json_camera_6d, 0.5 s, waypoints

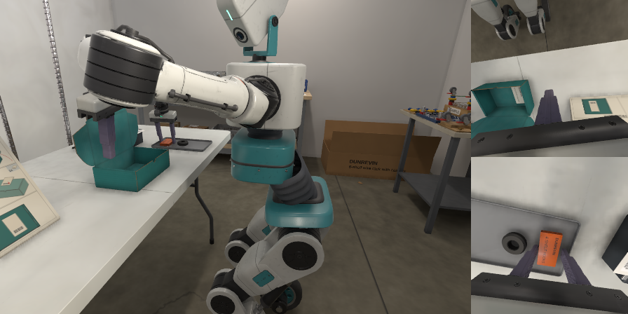R -364 -87 1424, 2 84 54, -99 -6 14, 60. L -337 -10 708, -15 86 48, -20 45 -87, 0. Base. Camera 1157, 2 -94 -33
{"right": {"position": [-0.364, -0.087, 1.424], "rotation": [-0.148, 0.534, -0.832, -0.989, -0.063, 0.135], "gripper": 0.060}, "left": {"position": [-0.337, -0.010, 0.708], "rotation": [0.967, 0.231, -0.107, -0.204, 0.453, -0.868], "gripper": 0.000}, "base": [0.000, 0.000, 0.000]}

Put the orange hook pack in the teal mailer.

{"right": {"position": [-0.364, -0.087, 1.424], "rotation": [-0.149, 0.533, -0.833, -0.989, -0.064, 0.135], "gripper": 0.043}, "left": {"position": [-0.337, -0.010, 0.708], "rotation": [0.967, 0.231, -0.107, -0.204, 0.453, -0.868], "gripper": 0.000}, "base": [0.000, 0.000, 0.000]}
